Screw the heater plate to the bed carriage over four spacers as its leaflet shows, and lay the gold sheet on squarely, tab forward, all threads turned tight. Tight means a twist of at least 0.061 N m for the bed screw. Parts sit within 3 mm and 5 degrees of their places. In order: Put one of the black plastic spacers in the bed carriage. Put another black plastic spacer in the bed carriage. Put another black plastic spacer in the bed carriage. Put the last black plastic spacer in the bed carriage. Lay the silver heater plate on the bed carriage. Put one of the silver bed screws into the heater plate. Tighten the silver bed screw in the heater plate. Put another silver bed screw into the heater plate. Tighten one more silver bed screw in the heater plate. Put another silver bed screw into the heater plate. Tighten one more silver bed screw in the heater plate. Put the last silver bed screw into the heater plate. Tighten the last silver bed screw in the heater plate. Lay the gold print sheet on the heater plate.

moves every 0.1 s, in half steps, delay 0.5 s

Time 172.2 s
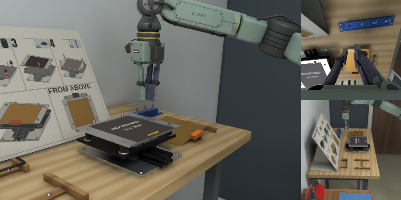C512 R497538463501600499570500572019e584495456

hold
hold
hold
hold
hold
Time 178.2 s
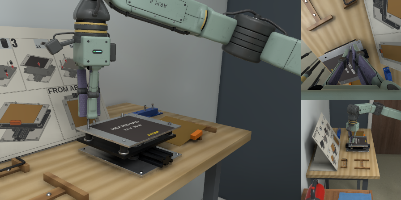C512 R471535400500600500454500589007e555495426

R500512500
R500512500
R500510500
hold
R500500500
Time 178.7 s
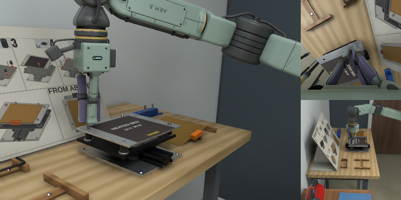C512 R471538400500600500454500589007e555497427

hold
hold
hold
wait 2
R500500500500548500500
R503500497500598500500
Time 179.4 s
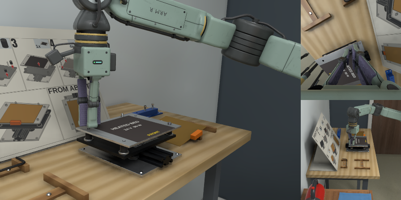C512 R471540400500600500454500589007e555497427

R501500496500618500500
R501500496500624500500
R499500496500624500500
R497500495500620500500
R497500495500624500500
R495500497500620500500
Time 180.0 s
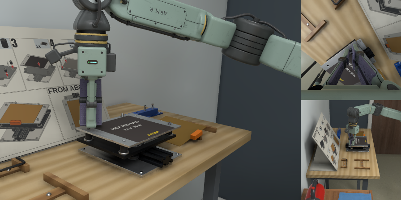C512 R471540400500600500497500600007e556496427

R495500497500622500500
R494500499502608502506
R498500502500528502500
R502500502500438500500
R503500505500394498500
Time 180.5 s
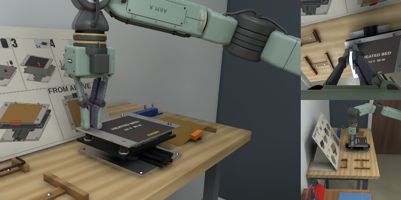C512 R471540399500600500589500546007e555494425

R501500504500386500500
R501500504500386500500
R501500504500384500500
R498500502500386500500
R496500501500384500500
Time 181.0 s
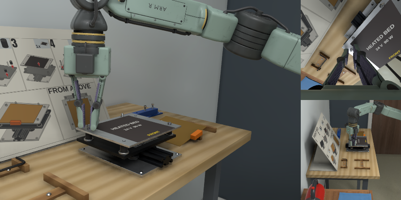C512 R470540399500600500597500525013e555494425

R496500499500386498500
R496500499502386500500
R498500498502384500500
R498500498500384500500
R499500496500386498500
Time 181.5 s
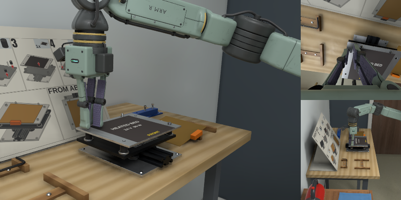C512 R470540400500600500526500597013e555496426

R501500496500384498500
R503500495500384500500
R505500495500386500500
R505500497500384500500
R506500501500384498500
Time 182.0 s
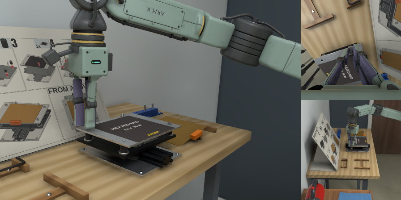C512 R469539399500600500429500571013e554498425

R505500503500386498500
R505500503500386500500
R505500505500384500500
R503500505500400500487
R500502500500480500500
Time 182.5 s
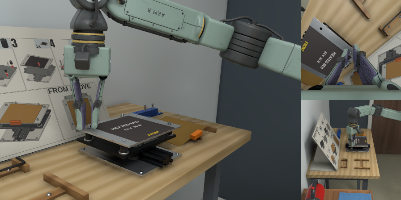C512 R470539398500600500404500473013e554499426

R497500497500568500500
R495500495500614500500
R495500497500622500500
R495500497500622502500
R492500498500624502500
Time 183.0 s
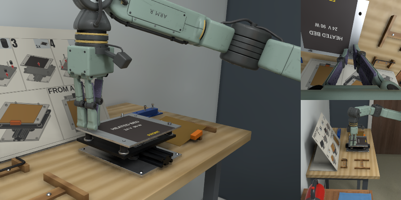C512 R472539399500600500460500408008e555500428

R492500500500620500500
R491500502500620500500
R493500503500620502500
R493500505502622502500
R495500505502620502500
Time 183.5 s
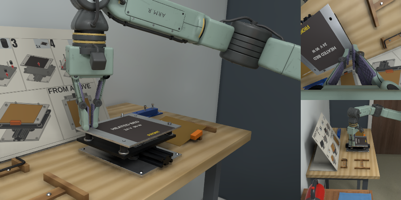C512 R470540398500600500402500482007e554498425

R494500507502622502500
R496500507500622502500
R498500508500620502500
R498500508502622502500
R501500506502606500510e502500502
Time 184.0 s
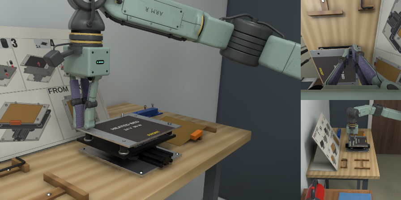C512 R469540399501600500441500581007e554497424

R499500504500524500506
R497500497500434500500
R497500493500386500500
R500500492500376500500
R501500494500378500500
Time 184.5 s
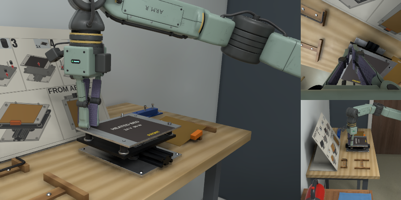C512 R469540400500600500545500589007e554496424

R503500495502378500500
R503500495502378500500
R505500495500378498500
R507500497500380498500
R507500497500378500500
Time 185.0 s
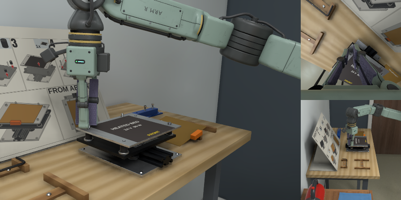C512 R468540399500600500478500598013e554497424

R506500499500378500500
R506500501500380498500
R505500503500378498500
R505500503500378498500
R505500505500378500500
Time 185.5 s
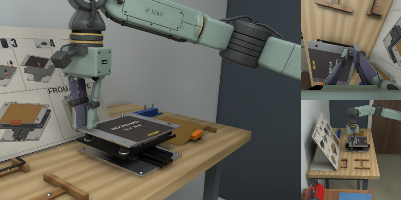C512 R470540398500600500403500523013e554499425

R503502505500386500500
R501502504500428500500
R500500500500474500500
hold
hold
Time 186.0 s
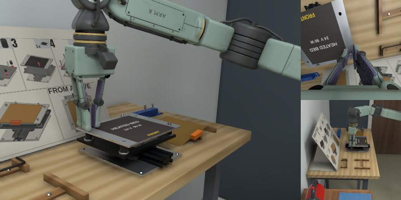C512 R471539399500600500437500423013e555500427

R498498498500550500487
R497498495500600500500
R497500495500620500500
R495500495500620500500
R495500497500624500500
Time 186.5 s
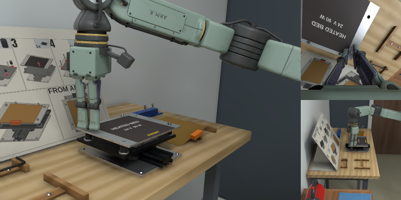C512 R472540399500600500475500403013e555500428

R494500499500622502500
R494500499500622502500
R492500500500622502500
R493500503500624502500
R493502503500624502500
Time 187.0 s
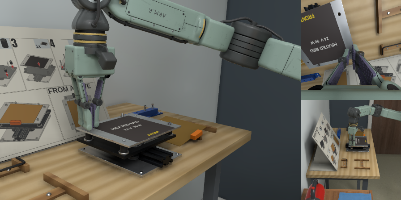C512 R471539398500600500408501460007e554499426

R495502505500620502500
R497504503498620500500
R498504508498624500500
R498504508500620500500
R501504506500616500500
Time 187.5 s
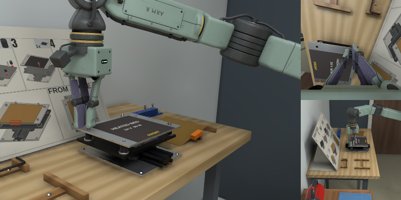C512 R469539399500600500425500566005e554497424

R501504504500576500500
R502504500500530500500
hold
hold
R500500500500500500500
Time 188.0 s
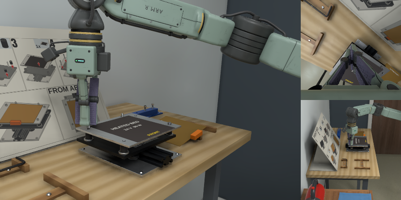C512 R468539400500600500525500597000e554495424

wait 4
R498502498500452500513
R499504496500406500500
R499504494500386500500
R499506494500384498500
R502506492500384498500
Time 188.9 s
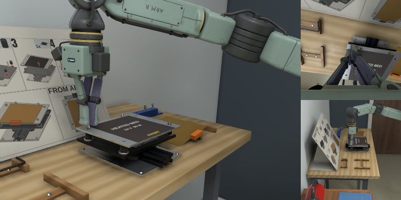C512 R469539401500600500547500588000e554495424

R503506495500382498500
R505506497500386500500
R507506497500386500500
R506502499500386500500
R506498499500386500500
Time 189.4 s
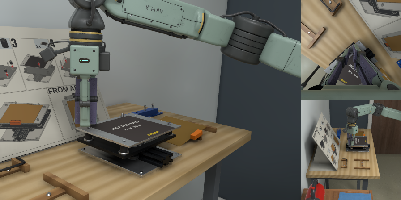C512 R468539399500600500464500593012e554497423

R506498499500386500500
R506500501500386500500
R505500503500384500500
R505500503500384498500
R503500503502386498500
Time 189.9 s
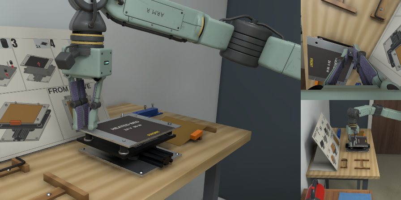C512 R470540398500600500401500514013e554498426

R503500505500392500500
R501500504500432500500
hold
R500500500500496500500
hold
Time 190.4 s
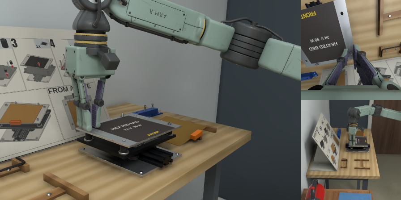C512 R471540399500600500439500421013e555500427

R500500500500508500487
R498500498500550500500
R497500495500596500500
R497500495500618500500
R495500495500622500500
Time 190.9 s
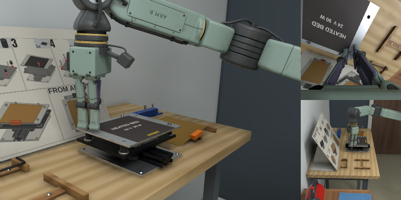C512 R472540399500600500475500403013e555500428

R495500497500622500500
R495500497500620500500
R494500499500622502500
R494500501500624502500
R493500503500624502500
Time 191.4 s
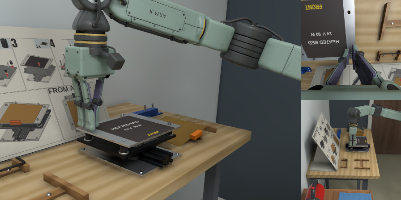C512 R471540399500600500419500441007e554499426

R493500503500624500500
R495500505500622500500
R495500505500622502500
R496500507500622502500
R498500508500624500500
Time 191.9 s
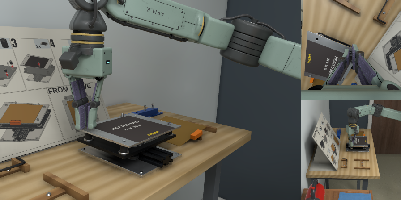C512 R470540398500600500411500546007e554497425

R498500508502620500500
R501500506502606500510
R498500502502526500506
R497500497500434500500
R499500494500386500500
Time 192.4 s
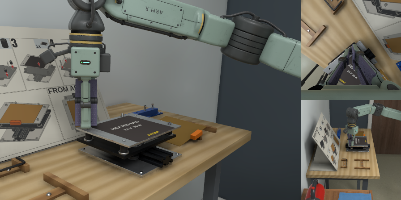C512 R469540400500600499504501600007e554496424

R501500494500376500500
R501500494500376500500
R501500494500376500500
R503500495500378500500
R505500495500380500500
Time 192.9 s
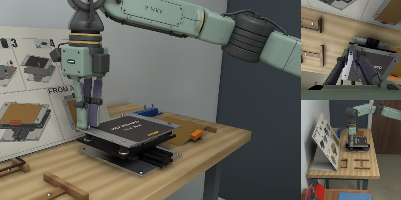C512 R468540400500600500524500597013e554496424

R507502497500380500500
R507500497500378500500
R506500499500378500500
R506500501500378500500
R505500503500378500500
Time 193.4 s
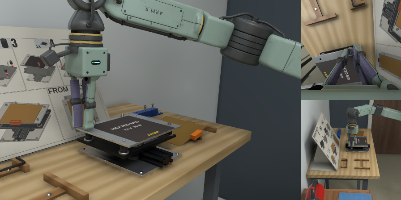C512 R469540399500600500422500563013e554497425

R505500503502376500500
R505500505502376500500
R503500505500394498487
R500500502500476498500
R499502496500568500500
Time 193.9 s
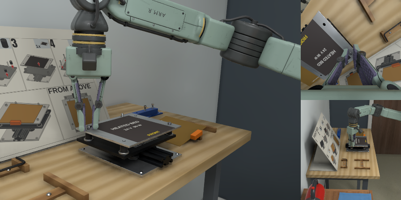C512 R471540398500600499409500458013e555499427

R497500493500614500500
R495500495500622500500
R495500497500624500500
R495500497500622502500
R494500499500622502500
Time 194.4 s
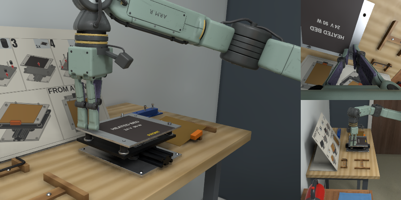C512 R471540399500600500453500412007e555499427

R494500501500622502500
R493500503500622500500
R493500503500622500500
R495500505500620502500
R495500505500620502500
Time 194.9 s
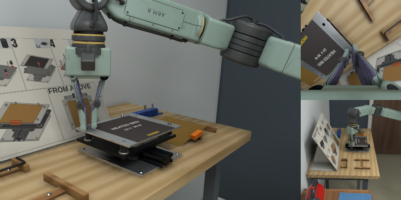C512 R470540398500600500400500504007e554498425

R496500507500624502500
R496500507502622500500
R498500508502622500500
R501500506502608502510e501500506
R500500502500524502506
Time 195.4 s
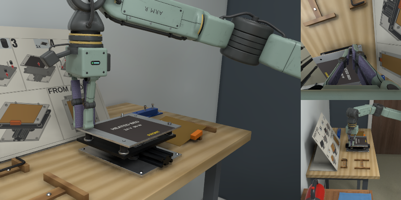C512 R469540399501600499471501596007e554496424

R497500497500434500500
R497500495500386500500
R499500494500378500500
R501500494502378500500
R504500493502378500500
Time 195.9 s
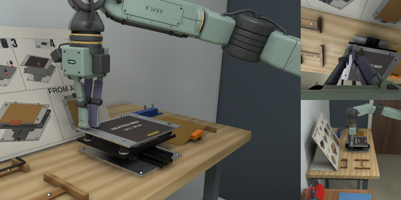C512 R469540400500600500556500583010e554496425

R505500495500376500500
R505500497500376500500
R505500497500376500500
R507500497500380498500
R506500499500380498500
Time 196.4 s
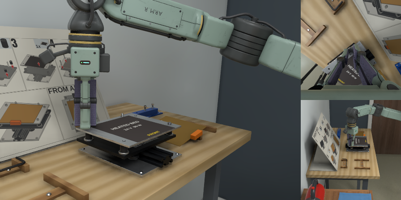C512 R469540399500600500448500586013e554497424

R506500501500378500500
R505500503500378500500
R505502503500376500500
R505502503500378500500
R505500505500386500500
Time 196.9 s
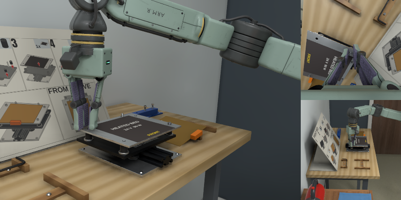C512 R470540398500600500400500502013e554499426

R501500504500426500500
R500500502
R500500500502496500500
hold
hold
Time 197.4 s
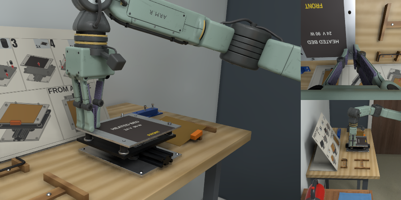C512 R472540399500600499463499407013e555500428

R498500498500550500487
R497498495498600500500
R495498495498622500500
R495500495500624500500
R495500497500620500500
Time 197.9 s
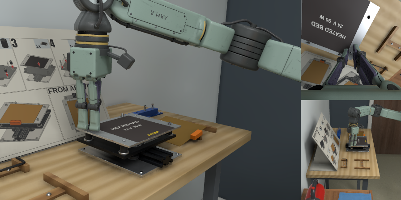C512 R472540399500600500475500403013e555500428

R495500497500620500500
R494500499500620500500
R494500501500620502500
R493500503500624502500
R493500503500622502500
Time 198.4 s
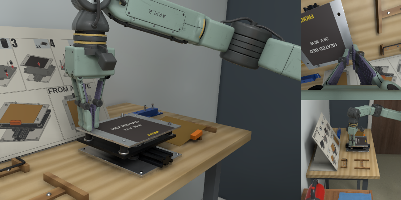C512 R471540398500600500408500461007e554499426

R495500505500624500500
R495500505500624500500
R496500507500622500500
R498500508502624502500
R500500508502622502500
